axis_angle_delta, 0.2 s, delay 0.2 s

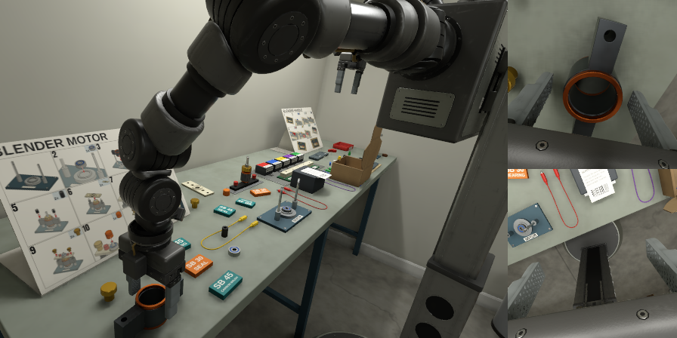R 376 -94 429, 0 0 -100, 0 -100 0, 110. L 232 705 45, 0 -1 -100, -95 -30 1, 82. Base. Camera -152 878 447, 66 -68 -32, -68 -72 11

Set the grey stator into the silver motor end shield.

right position: 0.0 0.0 0.0
left position: 0.0 0.0 -1.4; rotation: 0.57 -0.80 0.17 0.2
base: 0.0 0.0 0.0
